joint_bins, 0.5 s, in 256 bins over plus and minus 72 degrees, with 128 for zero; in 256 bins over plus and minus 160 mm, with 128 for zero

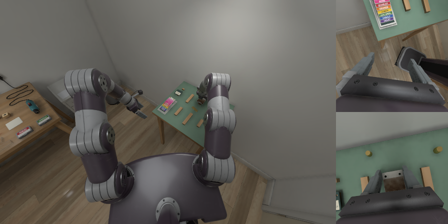R joints 15 61 4 78 -54 18 -100, 612 -392 44, 35 -36 -87, -71 -70 0, 57. L joints 2 41 5 102 43 40 69, 481 107 112, 2 -43 -90, -96 -26 10, 94. Torso joints 717. Base. Camera 15 -10 761, 56 -7 -83, -13 -99 0

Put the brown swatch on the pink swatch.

109 118 128 133 133 140 139 128 128 128 128 128 128 128 128 255 128 128 128 128
